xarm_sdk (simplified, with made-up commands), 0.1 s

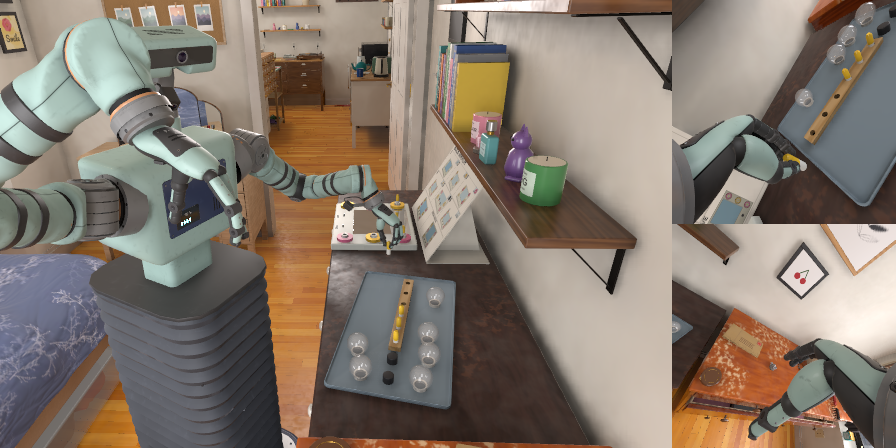R 452 -330 494, 0 0 -100, 100 0 0, 81, tips 13 -10 103, 18 89 104, 3 90 105. L 387 390 108, 1 0 -100, -100 -1 -1, 5, tips 13 -29 104, 18 -48 106, 4 -46 105. Base. Camera 811 -661 713, -44 78 -43, 88 48 -2
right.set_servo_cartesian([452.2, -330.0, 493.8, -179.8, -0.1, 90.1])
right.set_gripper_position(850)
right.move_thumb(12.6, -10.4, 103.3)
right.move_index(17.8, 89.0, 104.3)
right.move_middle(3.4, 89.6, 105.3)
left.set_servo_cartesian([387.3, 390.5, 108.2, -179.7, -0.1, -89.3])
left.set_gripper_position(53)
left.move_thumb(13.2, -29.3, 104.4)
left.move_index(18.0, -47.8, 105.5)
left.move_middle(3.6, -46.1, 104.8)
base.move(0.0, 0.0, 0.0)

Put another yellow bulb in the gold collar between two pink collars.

right.set_servo_cartesian([452.6, -330.1, 493.5, -179.8, -0.1, 90.1])
left.set_servo_cartesian([350.4, 438.5, 107.2, -180.1, 0.2, -77.5])
left.set_gripper_position(0)
left.move_thumb(13.4, -34.2, 103.5)
left.move_index(17.9, -43.8, 104.4)
left.move_middle(3.7, -45.2, 105.0)
base.move(0.1, 0.0, 0.0)
